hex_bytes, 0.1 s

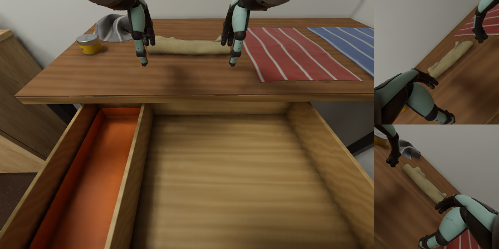R 87 136 310, -7 100 5, 0 -5 100, 65, tips 12 0 104, 18 78 105, 3 78 105. L -83 136 311, 7 100 5, 0 5 -100, 65, tips 13 0 105, 18 -78 105, 3 -78 105. Base. Head 0 21. Camera 331, 0 78 63, 100 0 0

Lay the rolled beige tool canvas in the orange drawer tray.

8008008008008008002FC8008008008008008008008008008008008008008008002F680080080080080080080080080086E7FA7FD800800
